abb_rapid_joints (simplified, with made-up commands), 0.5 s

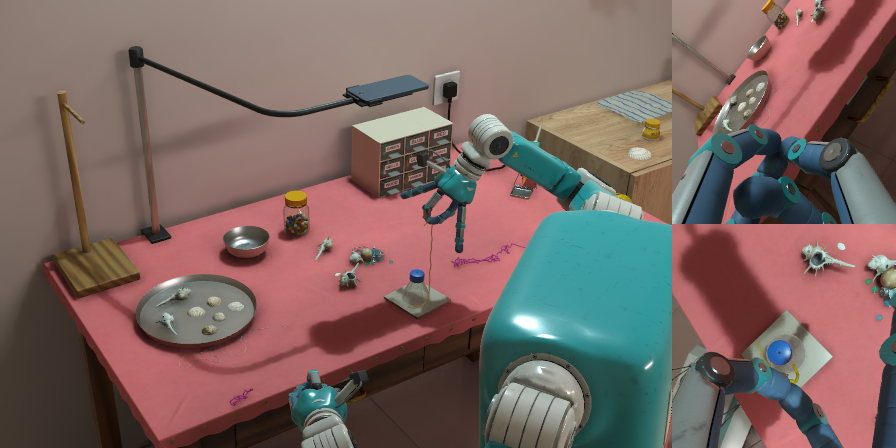R joints 20 67 14 133 -95 95 -18, 395 -345 175, 43 29 -85, -32 -84 -45, 0, tips 0 -4 111, 87 0 116, 0 5 111, -87 0 116. L joints 8 37 -9 134 -112 49 -110, 417 148 120, 54 -81 -24, -83 -56 1, 0, tips 0 6 123, 12 0 124, 0 -6 122, 17 0 79. Torso joints 324. Camera -106 1186 1106, 36 -78 -50, -91 -42 0
T_ROB_R: MoveAbsJ [19.9,67.0,13.7,132.7,-95.3,95.2,-18.4], v10, fine, tool0;
T_ROB_R: g_MoveTo 0.0;
T_ROB_R: Set_thumb [0.0,-4.4,111.0];
T_ROB_R: Set_index [87.1,0.0,116.1];
T_ROB_R: Set_middle [0.0,5.2,110.9];
T_ROB_R: Set_ring [-87.0,0.0,116.2];
T_ROB_L: MoveAbsJ [7.7,36.5,-8.7,133.9,-112.2,48.7,-110.1], v10, fine, tool0;
T_ROB_L: g_MoveTo 0.0;
T_ROB_L: Set_thumb [0.0,5.8,122.7];
T_ROB_L: Set_index [11.9,0.0,123.7];
T_ROB_L: Set_middle [0.0,-6.2,122.4];
T_ROB_L: Set_ring [17.2,0.0,78.9];
Set_torso [323.8];

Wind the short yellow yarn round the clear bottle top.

T_ROB_R: MoveAbsJ [27.4,65.8,1.2,123.1,-100.4,96.9,-2.9], v150, fine, tool0;
T_ROB_R: Set_thumb [0.0,-1.4,108.8];
T_ROB_R: Set_index [86.9,0.0,116.4];
T_ROB_R: Set_middle [0.0,0.0,107.8];
T_ROB_R: Set_ring [-86.8,0.0,116.6];
T_ROB_L: Set_thumb [0.0,6.0,122.6];
T_ROB_L: Set_index [12.1,0.0,123.3];
T_ROB_L: Set_middle [0.0,-5.7,121.9];
T_ROB_L: Set_ring [17.2,0.0,79.5];
